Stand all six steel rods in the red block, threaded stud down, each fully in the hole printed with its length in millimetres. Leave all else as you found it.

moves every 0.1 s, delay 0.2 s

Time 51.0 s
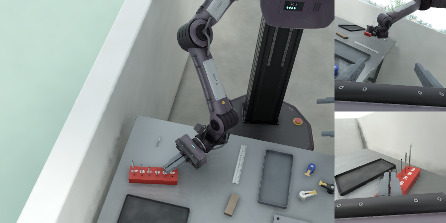C551 R501850472420515442442500581003e525776551 L632837517401511503500475597110e739788574

R500508501
R500507501
hold
hold
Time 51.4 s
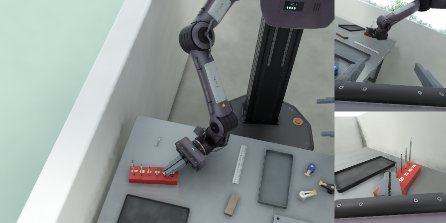C551 R501853472420515443442500581003e526778551 L632837517401511503500475597110e739788574

R500502501500500500510
hold
hold
R500501501500500499500
hold
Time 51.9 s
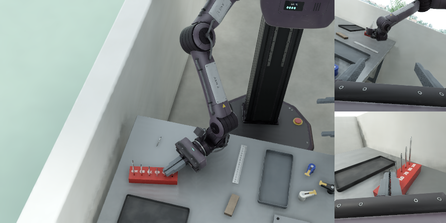C551 R501854472420515442442499581004e527779551 L632837517401511503500475597110e739788574

hold
hold
hold
R505498504e502500499
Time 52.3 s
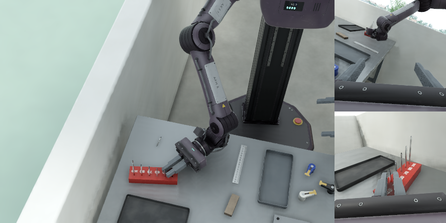C551 R501854472420516442442500581013e526779551 L632837517401511503500475597110e739788574

R510496508501500499500
R509496510506500496500
R504498511512500492500
R501499511515500490500
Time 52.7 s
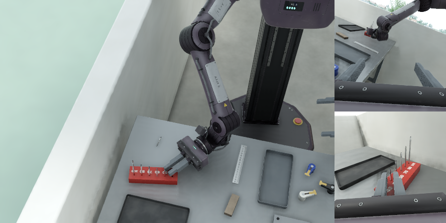C551 R503853474420517442442500581013e526778551 L632838517401511503500475597110e739788574

R500499512516500489509
R500500514516499489500
R499500515515499489500
R498500516515499489500
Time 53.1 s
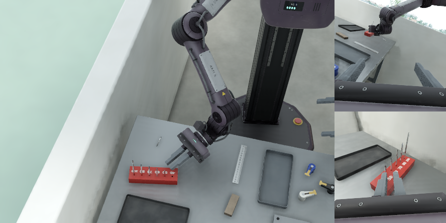C551 R504852478424539448441490580013e519770554 L632837517401511503500475597110e739788574

R498500516515498489500
R497500517515497488500
R496500518515497488500
R496500518514497488500
